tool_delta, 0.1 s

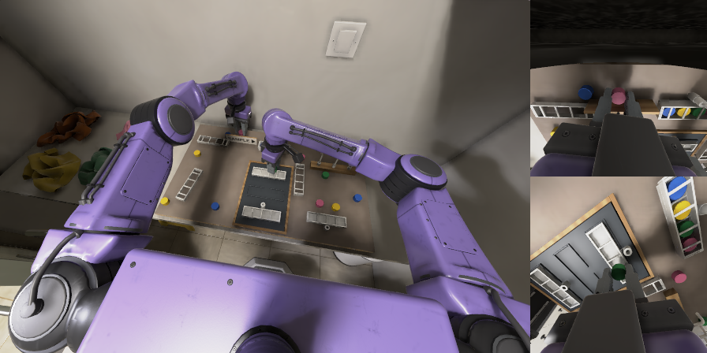R 32 549 371, 0 100 0, 50 0 87, 26. L -106 568 579, 0 100 0, 94 0 -34, 26. Base. Head 9 59. Camera 628, 0 86 51, 100 0 0

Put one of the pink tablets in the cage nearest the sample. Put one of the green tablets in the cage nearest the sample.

R500499515500500500497 L500500500500500500498 B500500500 E500500
